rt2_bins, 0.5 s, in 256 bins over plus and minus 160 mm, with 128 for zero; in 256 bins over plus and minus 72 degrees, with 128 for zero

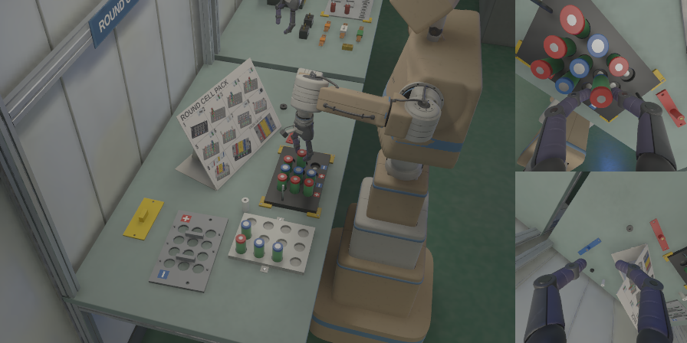R 534 -358 333, 24 -1 -97, -68 72 -17, 44, tips 0 -30 146, 0 30 147. L 353 75 105, -1 0 -100, 71 -70 -1, 26, tips 0 22 146, 0 -21 146. Base. Camera 147 1421 1369, 18 -68 -71, -96 -26 0

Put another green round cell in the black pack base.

0 128 128 128 128 128 128 167 128 128 128 128 128 128 127 128 118 128 128 128 232 128 128 128 128 128 128 128 128 128
